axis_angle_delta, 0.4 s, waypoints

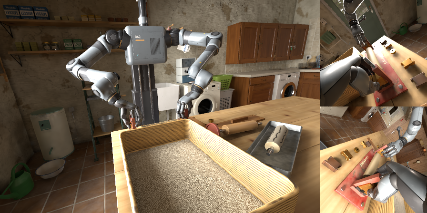R 485 -212 892, 29 3 -96, 1 100 4, 18, tips 17 29 123, 25 64 125, 6 65 124, -14 59 121. L 490 67 892, -3 -3 -100, -4 100 -3, 19, tips 17 -30 123, 25 -64 125, 6 -66 124, -14 -60 121. Base. Camera 1149 -296 1163, -91 31 -28, 34 94 -6

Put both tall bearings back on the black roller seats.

right position: -0.1 -0.2 -0.2; rotation: -0.19 0.18 -0.96 0.3; gripper: 0.3; thumb: 0.4 2.3 -0.8; index: -0.1 -1.6 -0.5; middle: 0.0 -0.8 -0.3; ring: 0.0 -0.5 -0.2
left position: -0.2 0.1 -0.2; rotation: 0.44 0.32 0.84 0.2; gripper: 0.4; thumb: 0.4 -2.2 -0.7; index: -0.1 1.5 -0.5; middle: 0.0 0.7 -0.3; ring: 0.0 0.4 -0.1
base: 0.0 0.0 0.0
